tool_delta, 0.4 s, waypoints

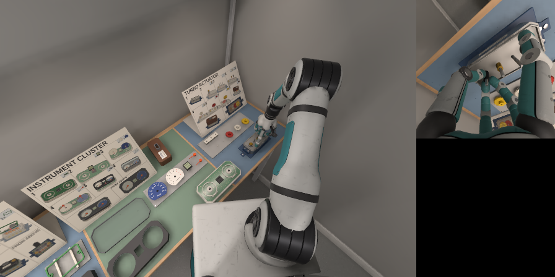R 311 846 616, -3 100 1, -69 -3 72, 10, tips 0 -13 146, 89 -29 145, 8 11 147, -7 10 146, -89 -29 145. Camera 1764, 0 83 56, 100 0 0

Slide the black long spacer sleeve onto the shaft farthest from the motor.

R500500500500500500506t500497500i502499499m502502500r498502500l498499499
